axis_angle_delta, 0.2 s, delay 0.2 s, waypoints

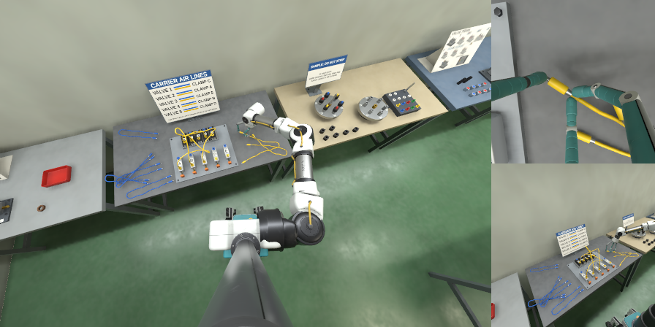R 705 -21 45, 8 25 -97, -30 -92 -26, 29, tips 0 -47 200, 4 2 199, -10 3 200. Base. Head -2 69. Camera 35 -7 1143, 36 -1 -93, -4 -100 0

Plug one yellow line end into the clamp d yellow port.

position: 0.1 0.0 -3.0; rotation: 0.63 -0.71 -0.32 0.3; gripper: 2.5; thumb: 0.0 0.0 -0.1; index: -1.2 -0.1 -0.5; middle: 0.8 -0.2 -0.2
base: 0.0 0.0 0.0
